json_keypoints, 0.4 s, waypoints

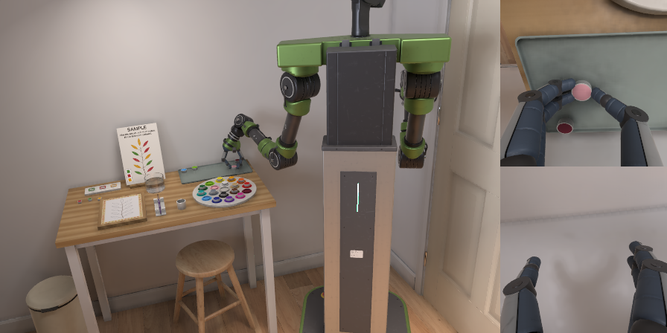R 618 -221 1156, 99 0 -13, 13 0 99, 126, tips 0 -75 146, 12 74 147, -12 74 147. L 416 610 823, 0 0 -100, -32 95 0, 21, tips 0 18 144, 12 -20 146, -12 -20 146. Base. Camera -1658 30 1746, 89 21 -40, 20 -98 -7
{"right": {"points": [499.2, -220.7, 1171.0, 609.1, -220.9, 1083.5, 627.4, -221.2, 1228.4], "thumb": [0.0, -75.0, 145.5], "index": [11.5, 73.7, 146.7], "middle": [-11.5, 73.7, 146.7]}, "left": {"points": [416.3, 610.0, 942.7, 409.8, 629.6, 822.7, 423.1, 590.6, 822.7], "thumb": [0.0, 18.5, 144.2], "index": [11.5, -19.9, 145.9], "middle": [-11.5, -19.9, 145.9]}, "base": [0.0, 0.0, 0.000]}

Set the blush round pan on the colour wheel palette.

{"right": {"points": [499.3, -220.8, 1170.8, 609.3, -220.9, 1083.4, 627.5, -221.3, 1228.3], "thumb": [0.0, -74.8, 145.6], "index": [11.5, 73.6, 146.8], "middle": [-11.5, 73.6, 146.8]}, "left": {"points": [406.2, 611.7, 972.2, 402.0, 624.3, 852.2, 410.6, 599.3, 852.2], "thumb": [0.0, 8.9, 140.6], "index": [11.5, -10.6, 143.0], "middle": [-11.5, -10.0, 143.1]}, "base": [-0.1, -0.2, 0.000]}
